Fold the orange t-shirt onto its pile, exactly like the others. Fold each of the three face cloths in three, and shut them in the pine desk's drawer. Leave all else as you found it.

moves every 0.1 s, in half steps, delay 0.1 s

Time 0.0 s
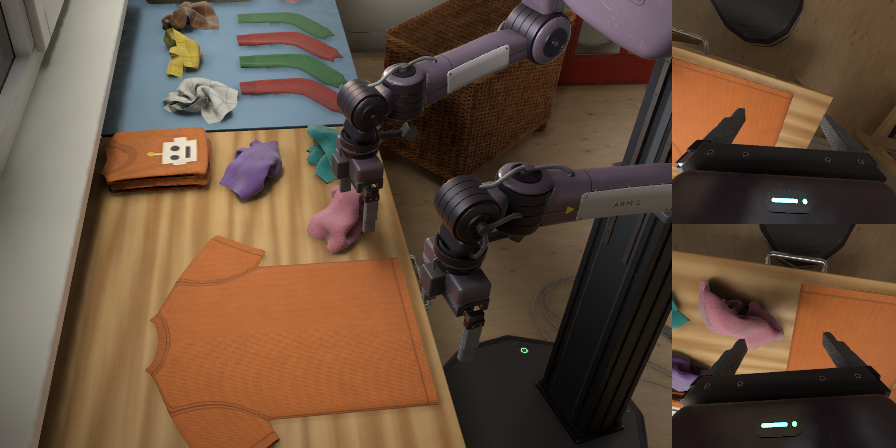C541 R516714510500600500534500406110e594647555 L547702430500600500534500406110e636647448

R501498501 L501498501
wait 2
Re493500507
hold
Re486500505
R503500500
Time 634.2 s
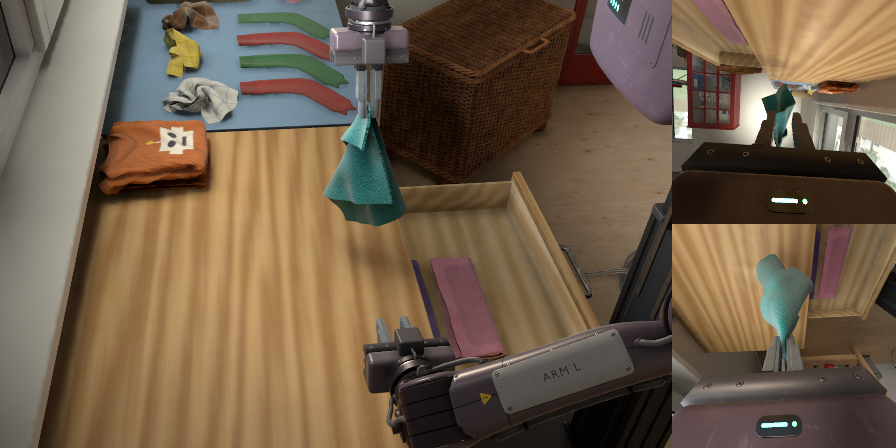C541 R518655493503596471599501516007e549581580 L527699428487531594401500486023e598632371

R507494449497502497500 L503498500501500501500
R507496461497502500500
R505498482
hold
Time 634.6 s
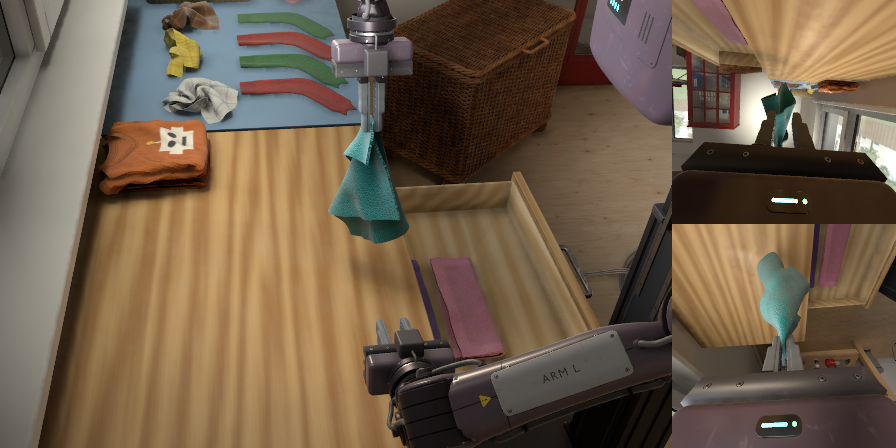C541 R519655483504595470599500514007e545582573 L527699427486531594401500486023e598632371

hold
hold
hold
hold
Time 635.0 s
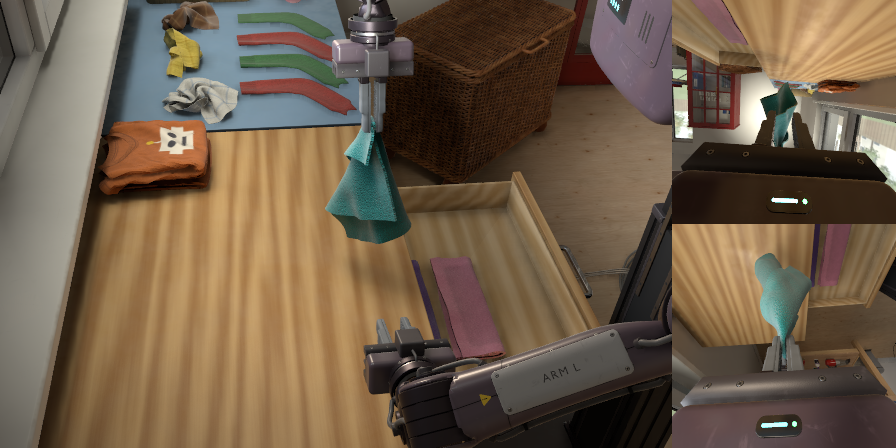C541 R519655484504595469599500514007e544582573 L527699428487531594401500486023e598632371

R503500503 L504496504
R503500506
hold
L503496503
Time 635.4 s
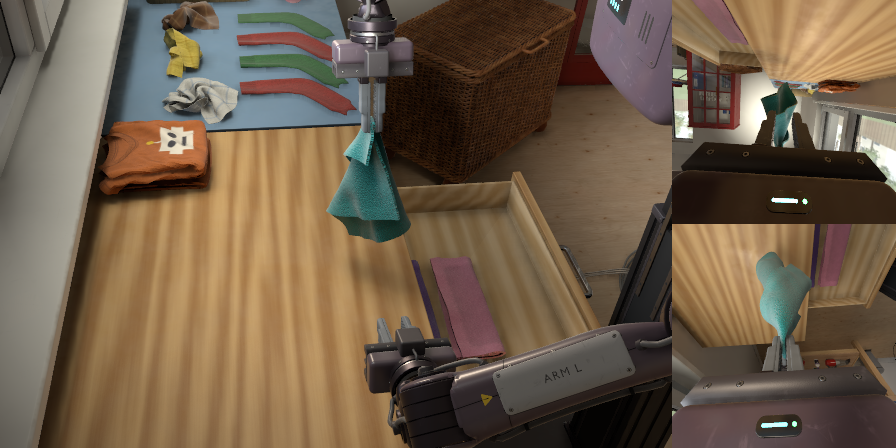C541 R519655484504595469599500514007e545582573 L528699428487531594401500486023e598632371

hold
hold
hold
hold
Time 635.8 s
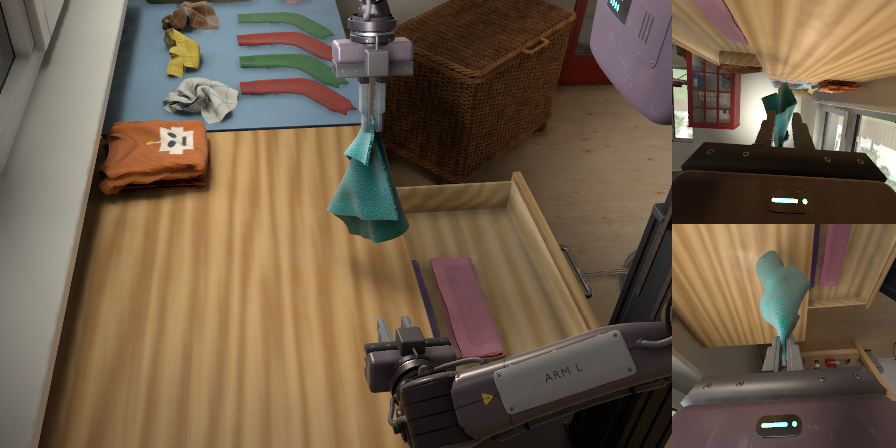C541 R519655484504595469599500514007e545582573 L528699428487531594401500486023e599632371

hold
hold
hold
hold
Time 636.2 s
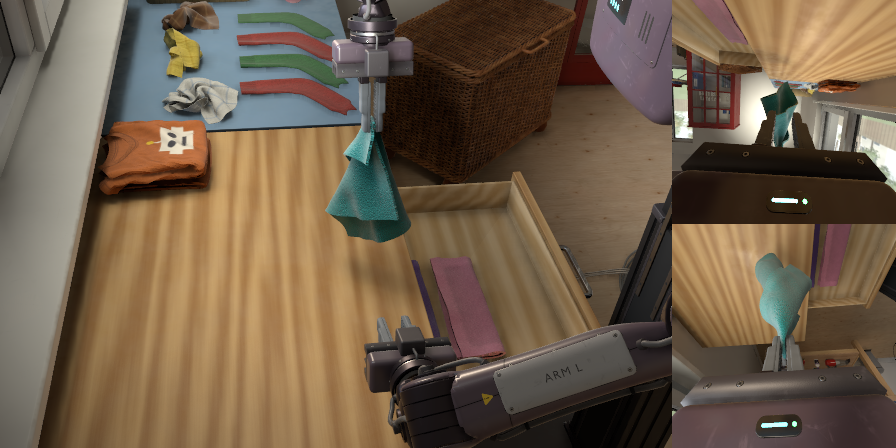C541 R519655484504595469599500514007e545582573 L528699428487531594401500486023e599632371

hold
hold
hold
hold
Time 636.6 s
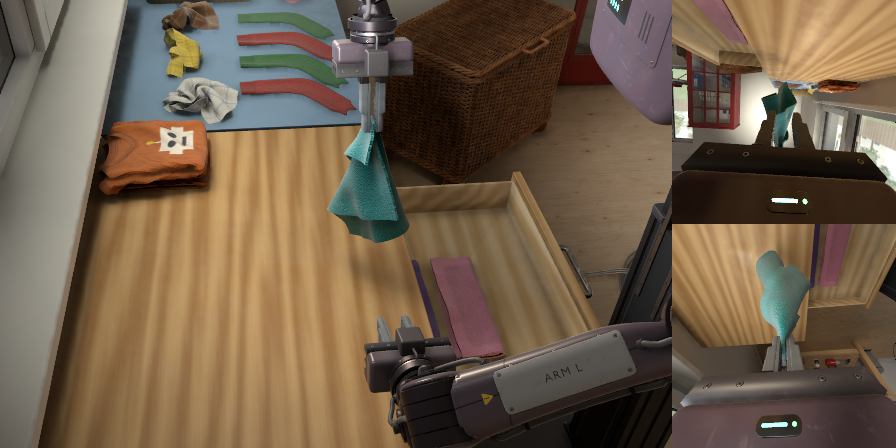C541 R519655484504595469599500514007e545582573 L528699428487531594401500486023e599632371

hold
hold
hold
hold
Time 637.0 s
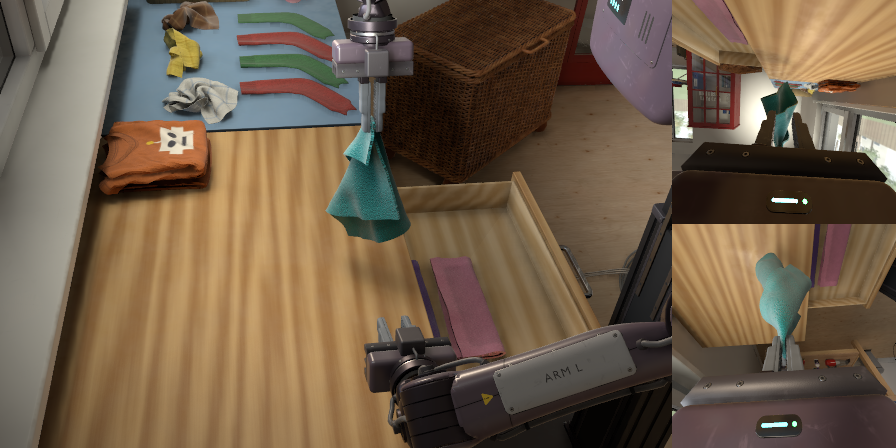C541 R519655484504595469599500514007e545582573 L528699428487531594401500486023e599632371

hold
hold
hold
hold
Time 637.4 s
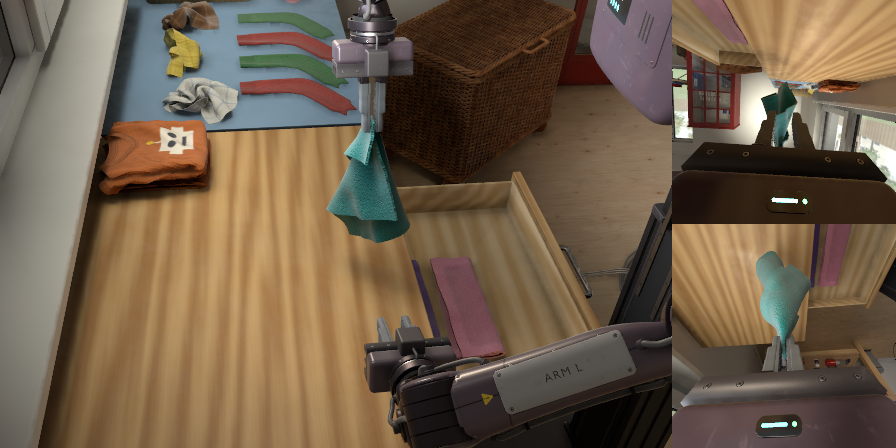C541 R519655484504595469599500514007e545582573 L528699428487531594401500486023e599632371

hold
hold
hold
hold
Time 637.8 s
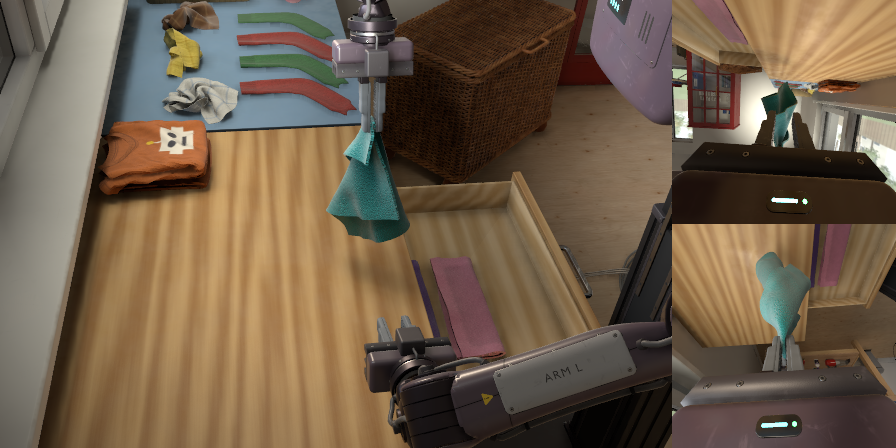C541 R519655484504595469599500514007e545582573 L528699428487531594401500486023e599632371

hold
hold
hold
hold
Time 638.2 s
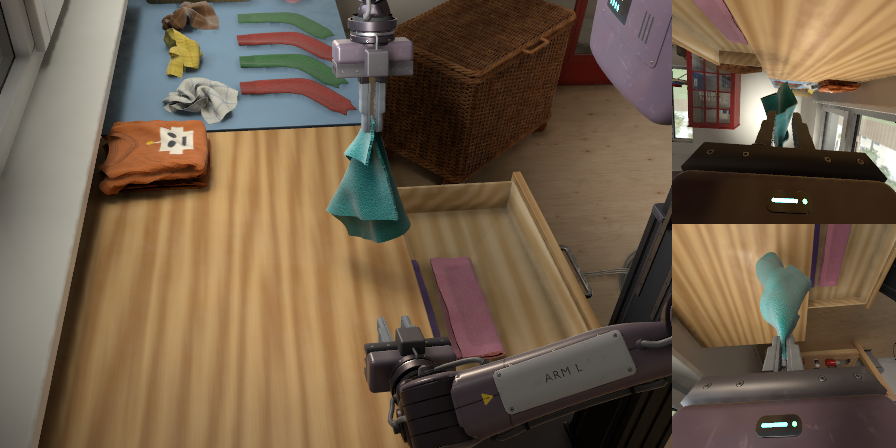C541 R519655484504595469599500514007e545582573 L528699428487531594401500486023e599632371

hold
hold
L498472521501500499497
L493446539503500500500
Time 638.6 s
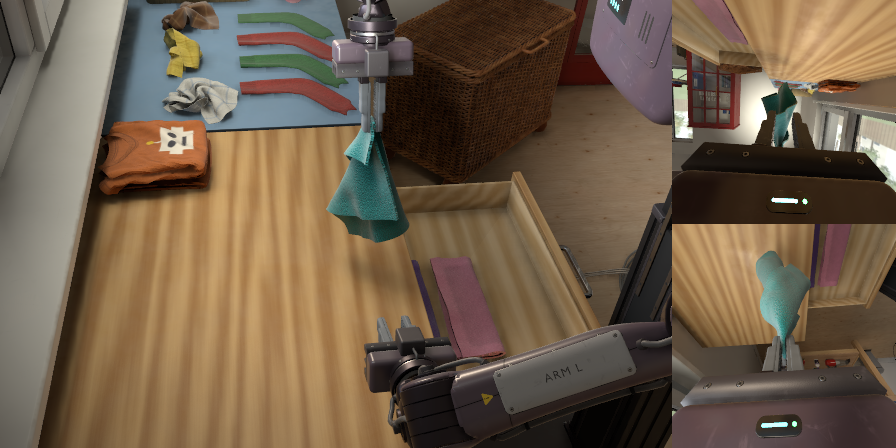C541 R519655484504595469599500514007e545582573 L527698428487531594401500486023e599632371

L493438548
L491440549
L490442548503500500500
L490446548
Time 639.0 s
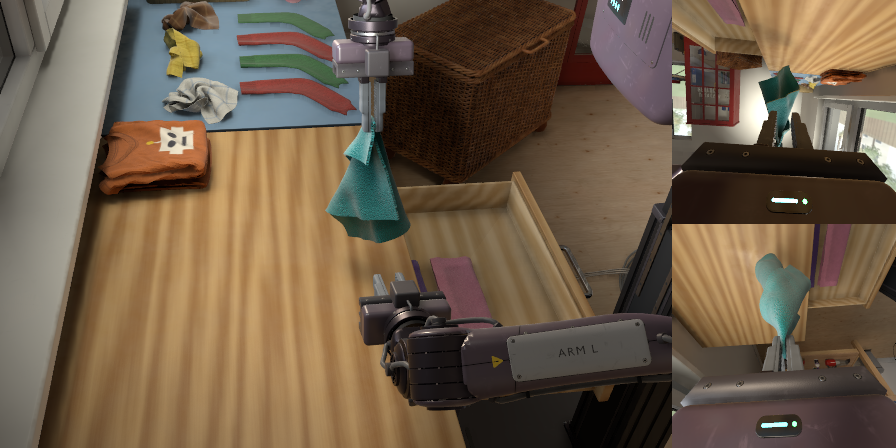C541 R520655484504595469599500514007e545582573 L525685439487530595401500486020e604634370

L491450549503500500500
L491452549503500500497
R503498500 L491454549
L493458551
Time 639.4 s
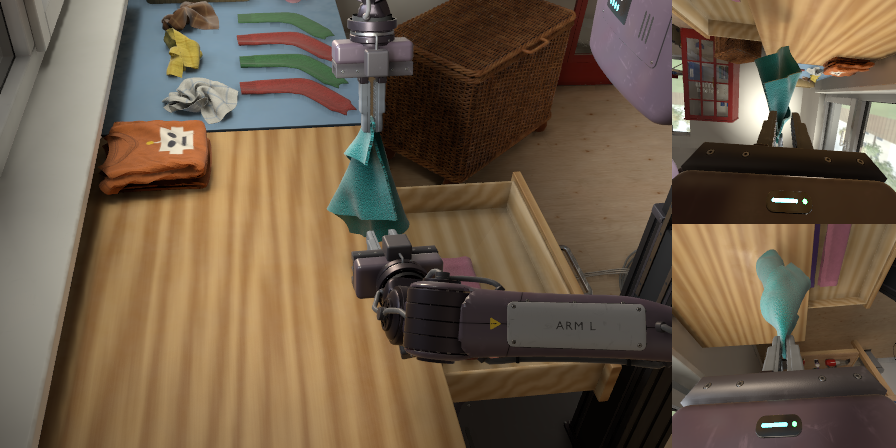C541 R519655484504595469599500514007e545582573 L522674449487528595401500486020e604636372

L491460552
L490462551
L490464551
L491466552
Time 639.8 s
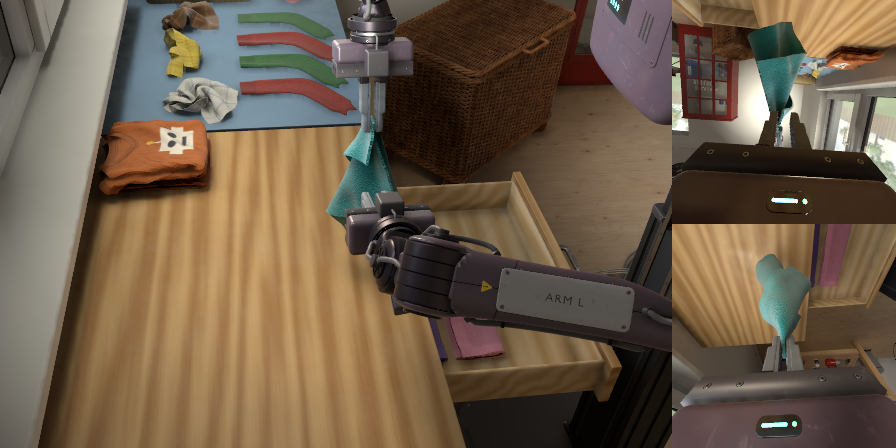C541 R519655484504595469599500514007e545582573 L520666460487528595401500486017e602638375

L494470552
L494474549
L498482530
L501492510
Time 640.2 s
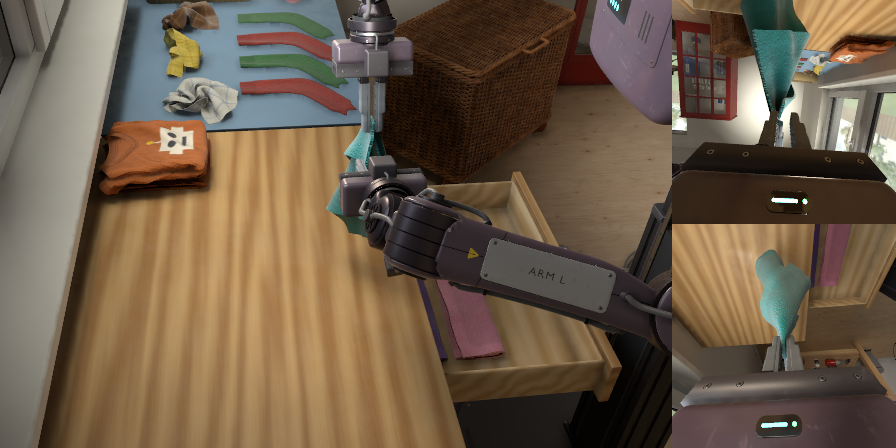C541 R519655484504595469599500514007e545582573 L518660471487528595401500486017e598640380

hold
hold
hold
hold
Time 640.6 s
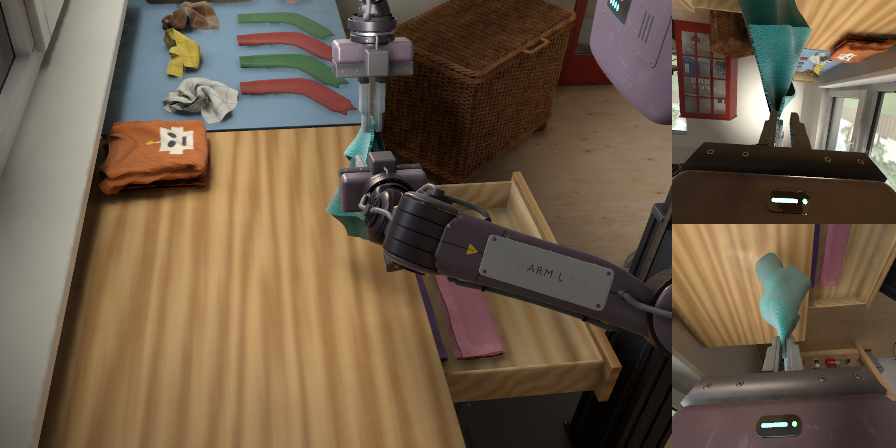C541 R519655484504595469599500514007e545582573 L518660471487528595401500486017e598640380

L503500500
hold
L503500497
hold
L503498500
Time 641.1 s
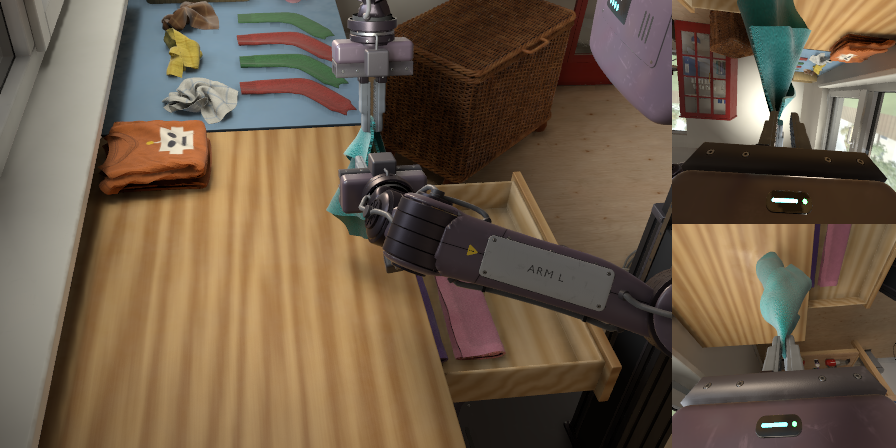C541 R519655484504595469599500514007e545582573 L518660471487528595401500486017e598640380

hold
hold
hold
hold
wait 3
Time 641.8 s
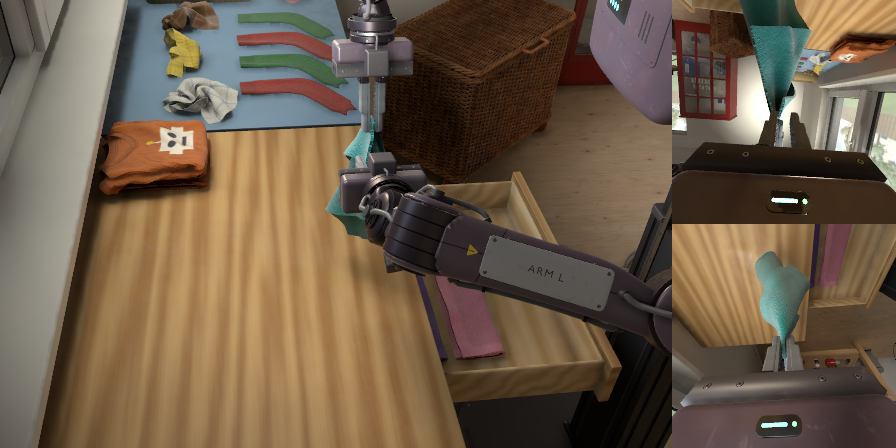C541 R519655484504595469599500514007e545582573 L518660471487528595401500486017e598640380

L501504510
L498508521
L498508524501498501500
L498508521
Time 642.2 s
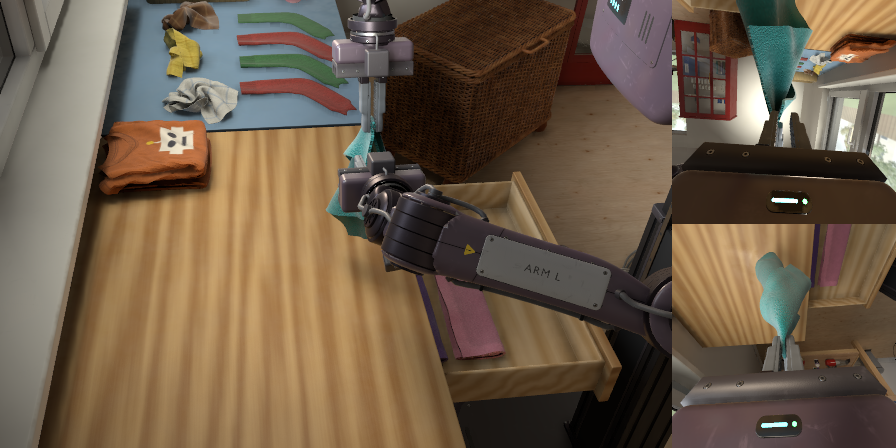C541 R519655484504595469599500514007e545582573 L517661473487528595401500486017e597640381

L499508520
L498504518
L499504517
L501504518
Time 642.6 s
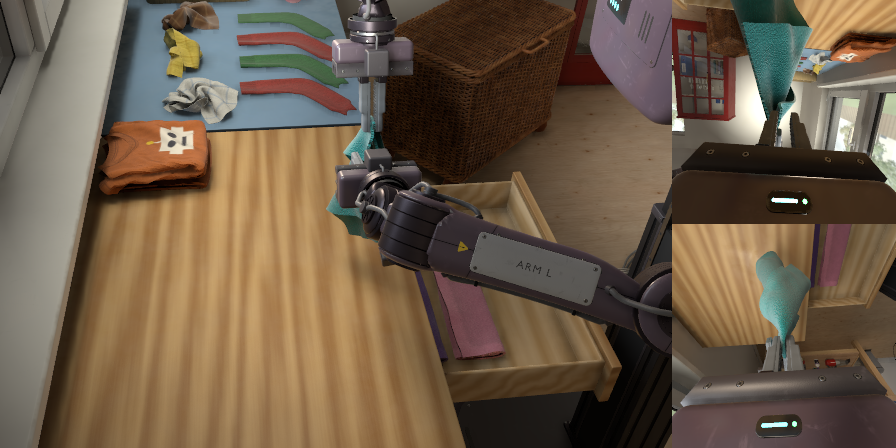C541 R519655484504595469599500514007e545582573 L517663478486527595401500485017e596642384

L501504516
L500502514
hold
hold
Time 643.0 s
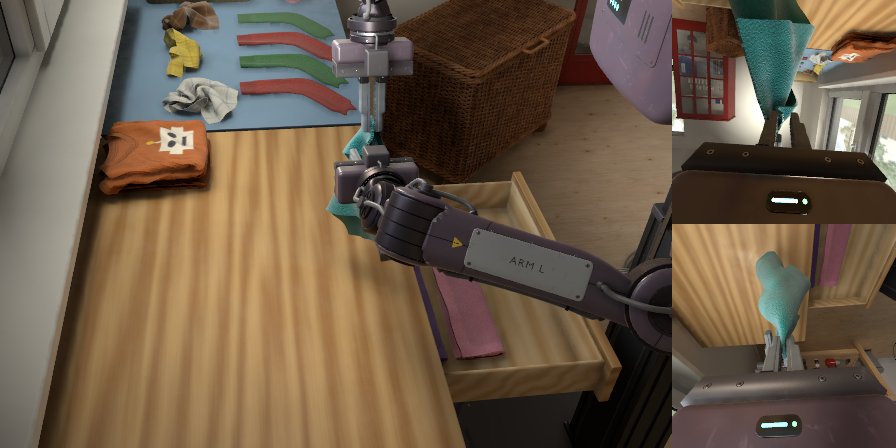C541 R519655484504595469599500514007e545582573 L516664482486527595401500485017e595642386

hold
hold
hold
L505498490500506500500
L508496482500512500500
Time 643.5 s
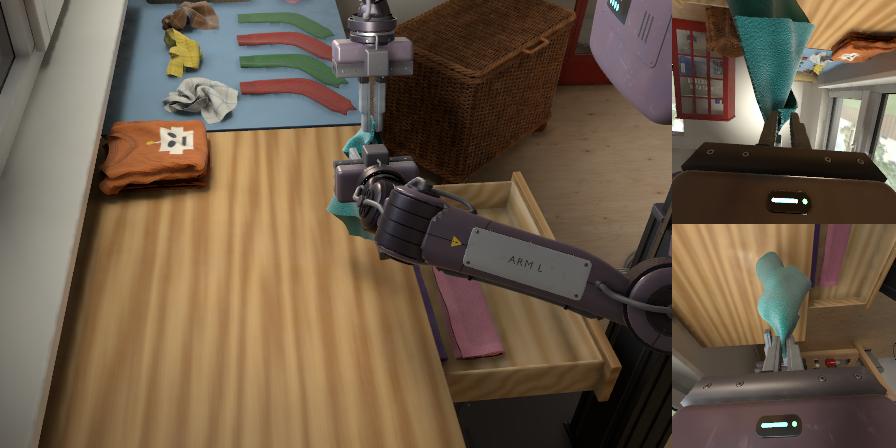C541 R519655484504595469599500514007e545582573 L516664482486527595401500486017e595643386

L509494483499512501500
L509498489497512500500
L509500497499516499500
L508502506500520500500
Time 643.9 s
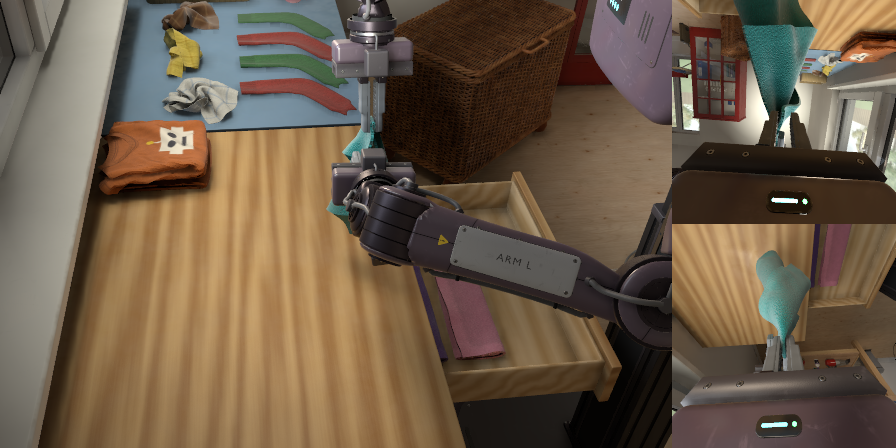C541 R519655484504595469599500514007e545582573 L517664478496528596400500495017e591640385

L507502510500514500500
L505502511
L505502514
L505500514
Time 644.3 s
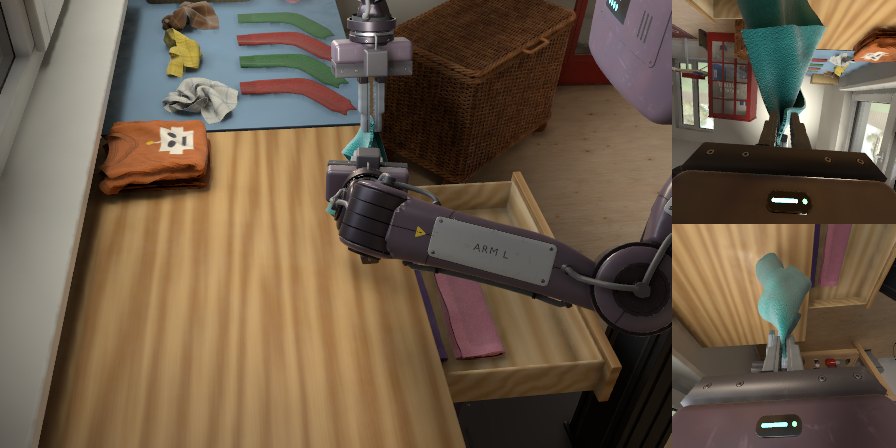C541 R519655484504595469599500514007e545582573 L518664481503528596400500503017e586637387

hold
L501500501500500500497
L501500499500500500509
hold
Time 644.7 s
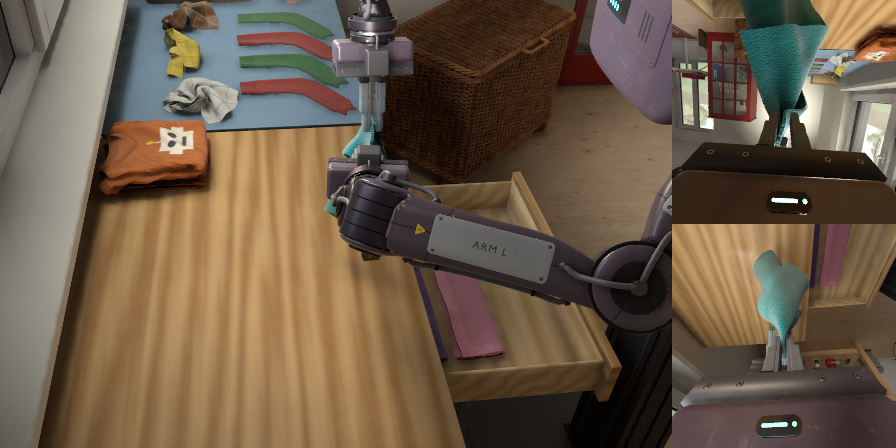C541 R519655484504595469599500514007e545582573 L518665482503528596400500503017e585638388

hold
L503498500
hold
hold
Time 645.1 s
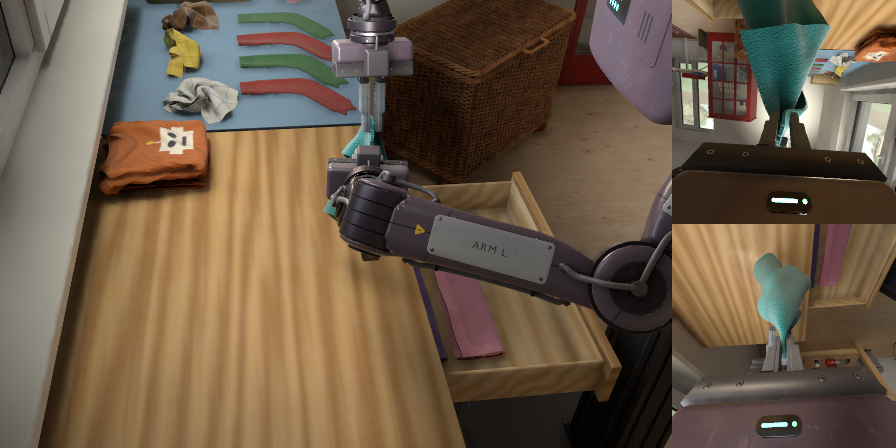C541 R519655484504595469599500514007e545582573 L518665482503528596400500503016e585638388

hold
hold
hold
hold
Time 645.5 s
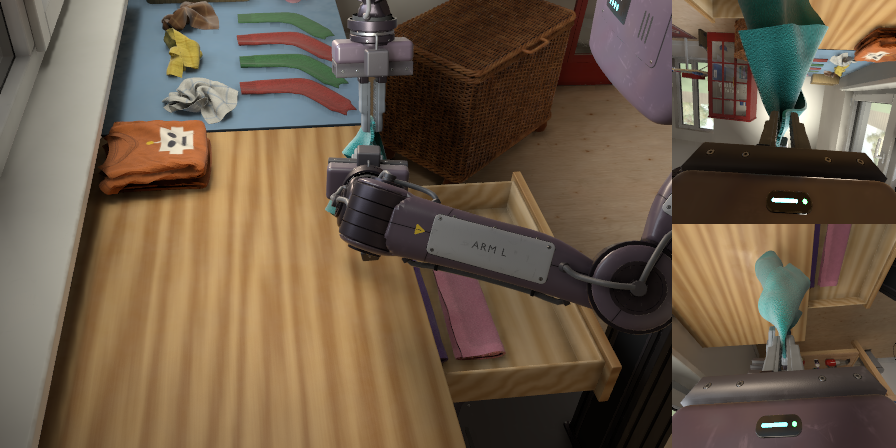C541 R519655484504595469599500514007e545582573 L518665482503528596400500503016e585638388

L503498500500500500492
L503498500500500500492
L503498500501500501492
hold
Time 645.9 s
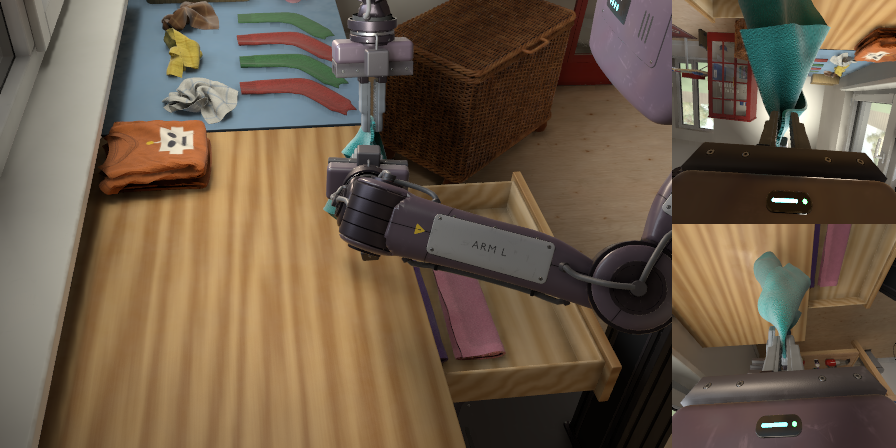C541 R519655484504595469599500514007e545582573 L518665482503528596400500503015e585638388

L504500499500500500500
L504500499500500500495
hold
hold
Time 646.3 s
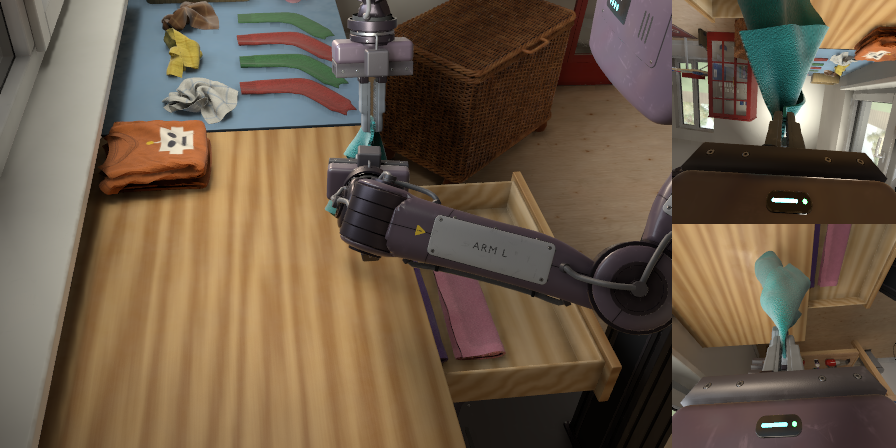C541 R519655484504595469599500514007e545582573 L518665482503527596400500503006e585638388

hold
hold
hold
hold
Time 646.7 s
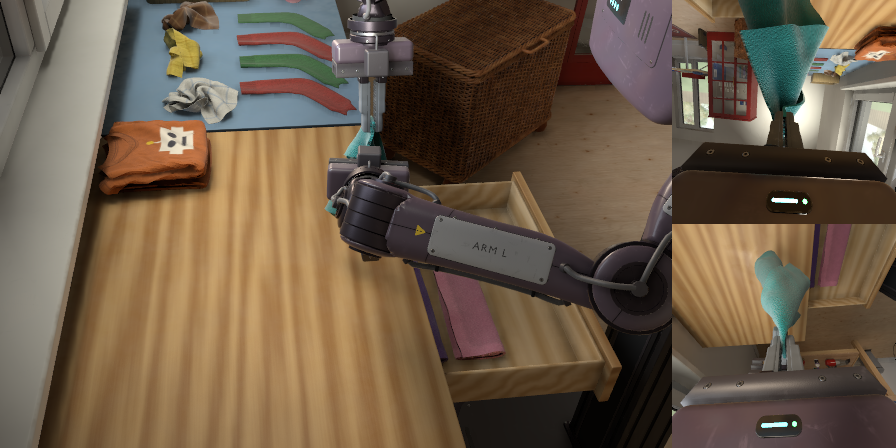C541 R519655484504595469599500514007e545582573 L518665482503527596400500504003e585638388

hold
hold
hold
hold
hold
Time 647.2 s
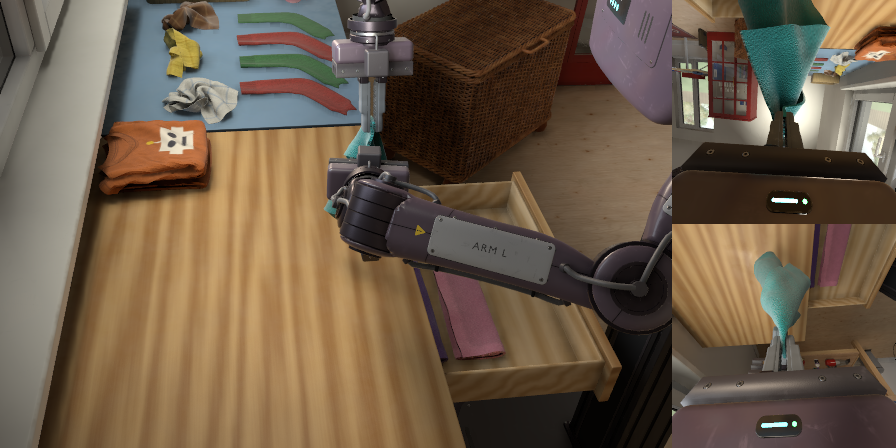C541 R519655484504595469599500514007e545582573 L518665482503527596400500504003e585638388

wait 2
R503496500500500500504
R501496501500500500516
R501492501
R503488503500502500513
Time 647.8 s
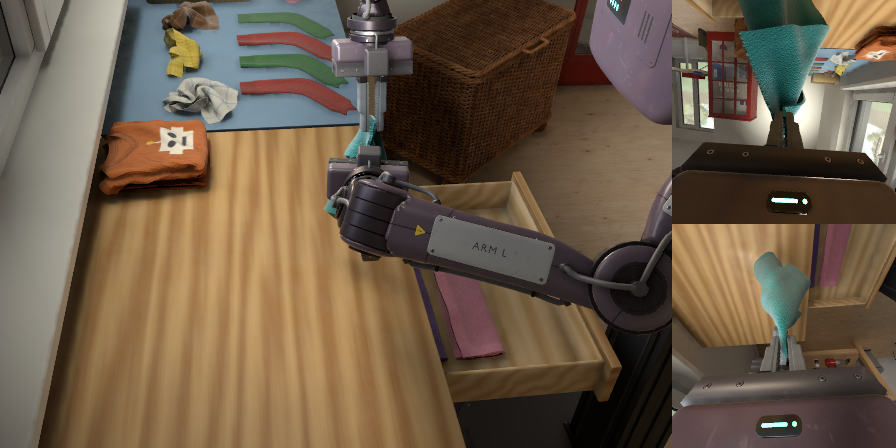C541 R519655484504595469599500514018e545582573 L518665482503527596400500504003e585638388

R503482506499502499500
R502474511496500498500
R501468518494498500500 L501496499
R499468525494500500500 L502496496
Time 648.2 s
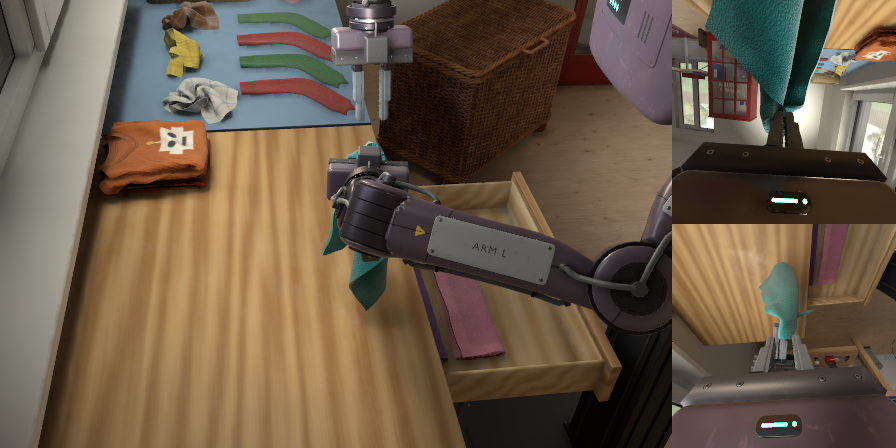C541 R519650486505594467599500514024e546581575 L518665482503527596400500504003e585638388

R498482532490500498500 L503496492
R497498538484500498500 L505494487497500500500
R497512547480500497500e546512552 L506494486494498500500
R495522556480500497500 L505492487489498500500
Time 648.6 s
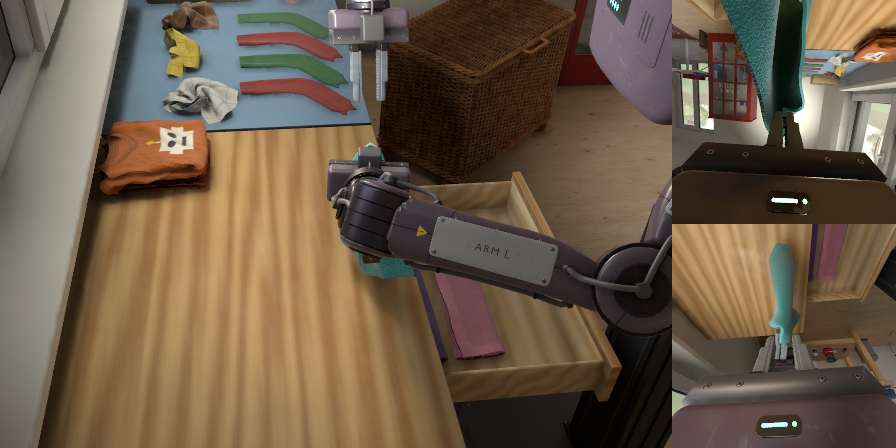C541 R518648494506591459599500514024e552582584 L518664480503529596400500503003e586637387

R495530565480500497500 L506490486483496499500
R495536565480500497500 L505488482479496498500
R497538558479500498500 L506488480477496499500
R497538547479500498500 L506486480477496499500e488476481
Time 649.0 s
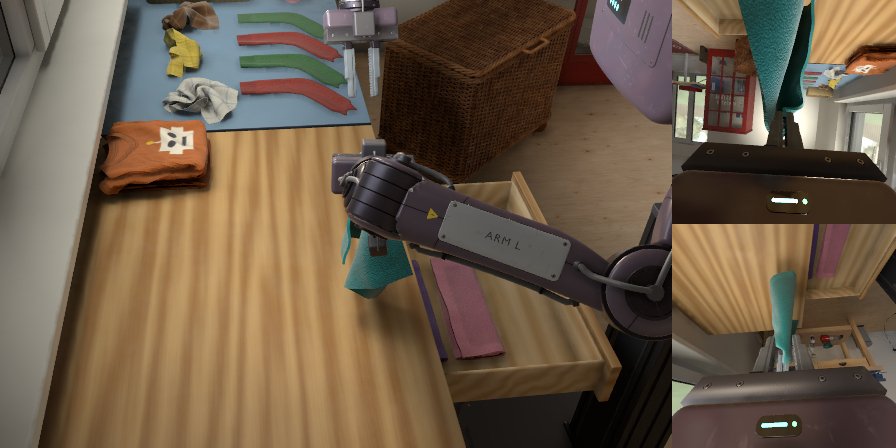C541 R516655508508583445599499514024e565585595 L519662477501542591400501501003e586635383

R499540537480500497500 L506486480479496498500e484468477
R499544531480500497500 L505484482479496498500e481462477
R499548528479502498500 L506486483477496499500e481466482
R501552527479502498500 L506486483477496499500e478466485
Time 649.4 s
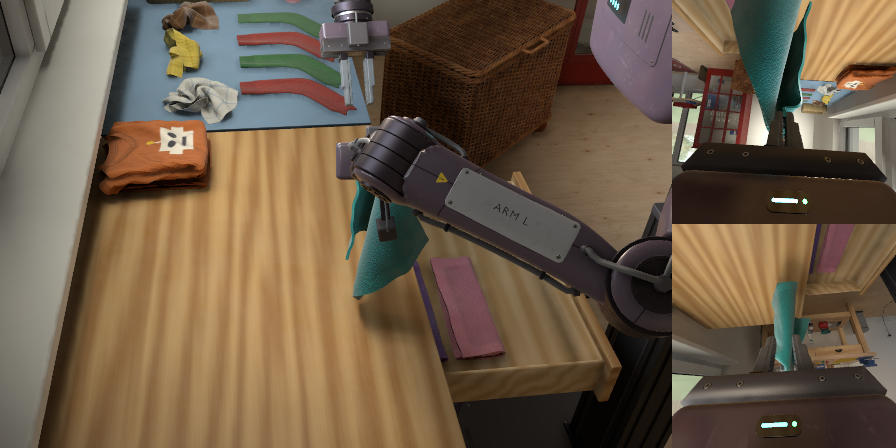C541 R515666517510572431599500514024e573589599 L520659473498558581400502497003e583628377

R501556524479500498500 L508486485477496499500e475462485
R501554518479500498500 L506486486477496499500e472456488
R502554514480500497500 L505488487479496498500e472454491
R501552510480500497500 L505488487479496498500e470454495
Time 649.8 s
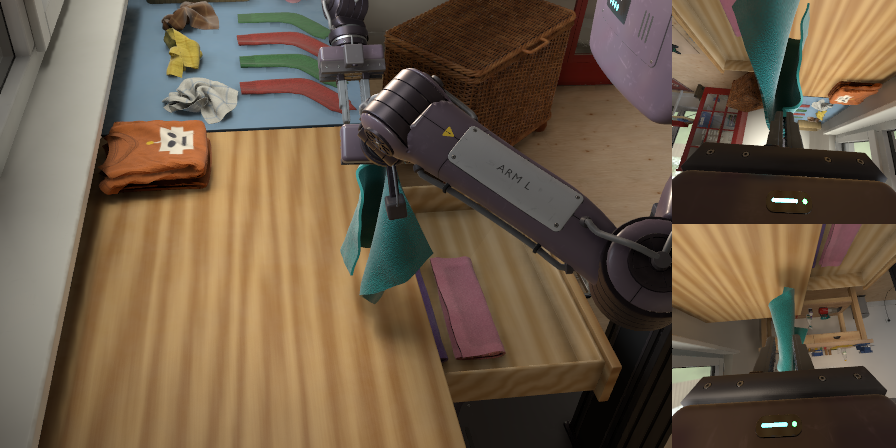C541 R515677521512561422599500514024e572593598 L520657470497570571400502494003e580621374

R503548506482500498500 L506488486477496499500e470454498
R503544500483502499500 L507488488477496499500e470454500
R503542497484502498500 L506488489479496498500e469452505
R504540496486500500500 L506486489479496498500e469452510
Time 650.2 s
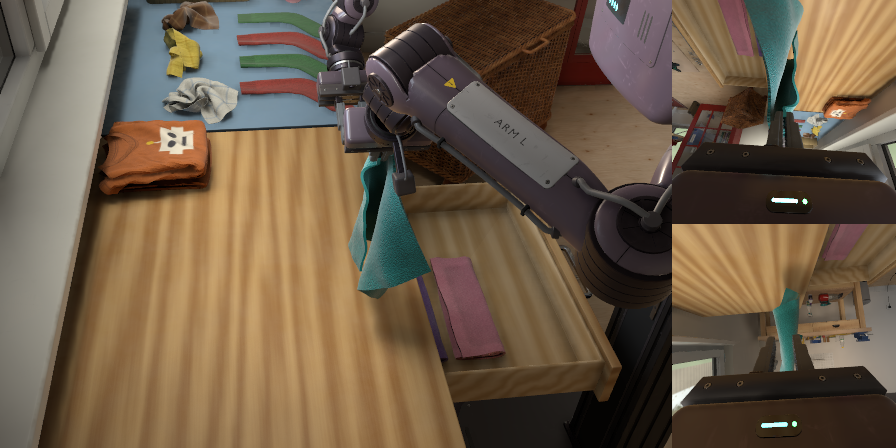C541 R515688523512549414599500514024e569599595 L521654468496581559400502490003e574611373

R503538494486500500500 L505486490477496499500e468450513
R503536492486500497500 L506488492477496499500e468450516
R503534489486502497500 L506490492477496499500e468448519
R505530487487502498500 L506490492479496498500e471450522
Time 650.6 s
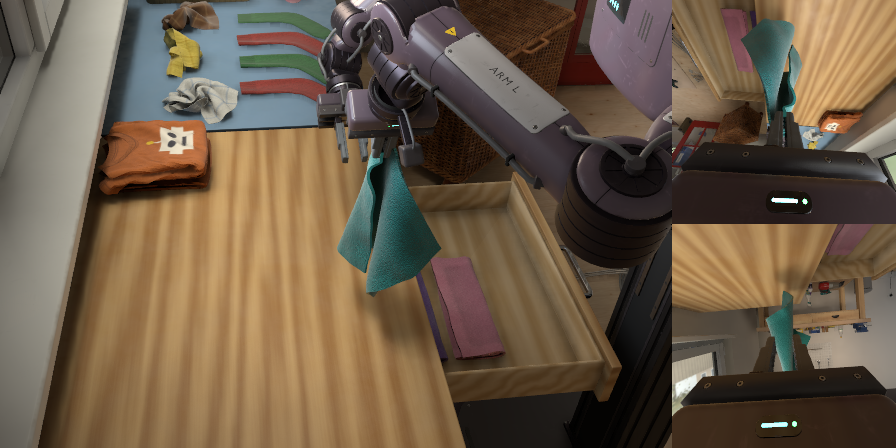C541 R515697521513537408599499514024e565610589 L522652466495591542401500487003e566597376

R506518492 L504492493487496498500e483466514
R503504494499500501500 Le494490505
hold
R503498497 L503498497
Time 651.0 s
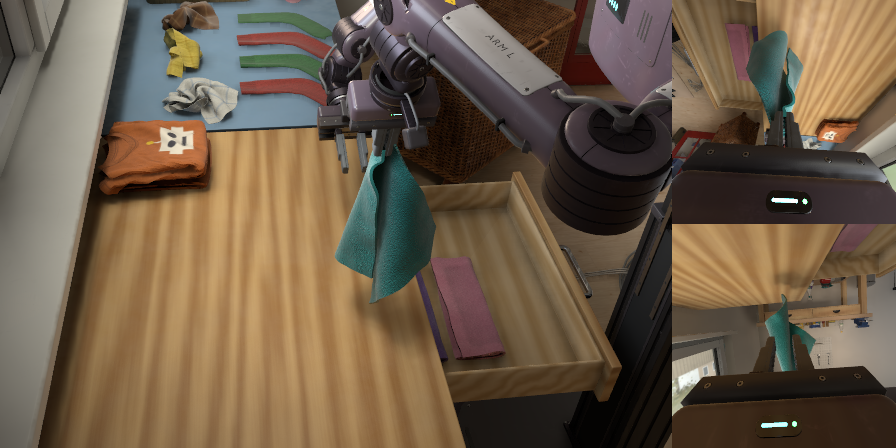C541 R516700520513534407599500514024e564612587 L522651465495593537401500485003e564593378

hold
hold
R501498499
hold
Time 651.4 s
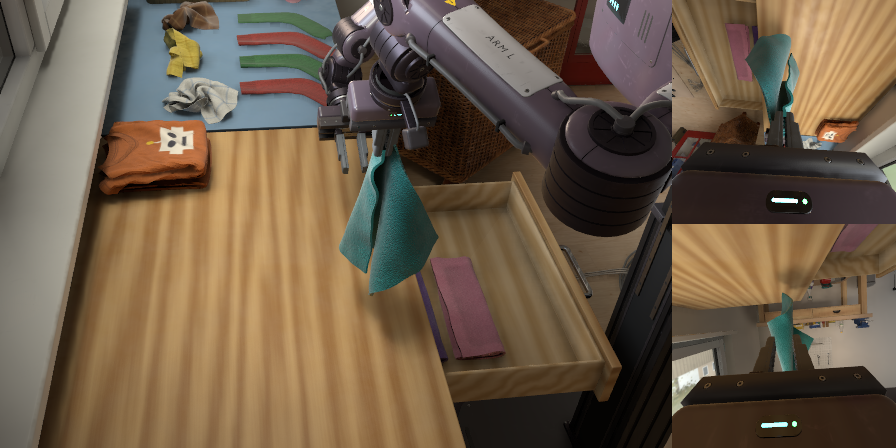C541 R516700520513534407599500514024e564612587 L522651465495593537401500485003e564593378

hold
hold
hold
R503498497
